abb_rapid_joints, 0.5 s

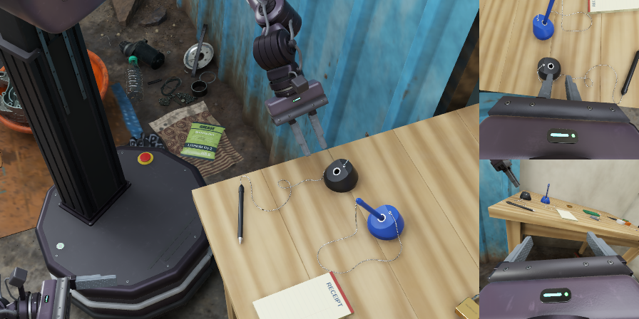R joints -10 61 -38 67 27 59 -139, 444 -396 39, 74 67 -7, 65 -68 34, 110. L joints 18 26 -33 99 -34 -54 -142, 572 82 76, 60 -23 -77, -55 -82 -18, 25. Torso joints 775. Camera 1032 -713 1223, -39 47 -79, 81 58 -5
T_ROB_R: MoveAbsJ [-9.8,61.0,-37.8,67.3,27.2,59.2,-138.8], vmax, fine, tool0;
T_ROB_R: g_MoveTo 110.0;
T_ROB_L: MoveAbsJ [17.6,26.0,-32.8,99.0,-33.6,-53.7,-142.3], vmax, fine, tool0;
T_ROB_L: g_MoveTo 25.0;
Set_torso [775.0];

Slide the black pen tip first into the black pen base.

T_ROB_R: MoveAbsJ [-9.9,61.2,-37.8,67.6,27.2,59.0,-138.8], vmax, fine, tool0;
T_ROB_L: MoveAbsJ [20.2,10.6,-30.3,93.9,-59.5,-59.1,-136.3], vmax, fine, tool0;
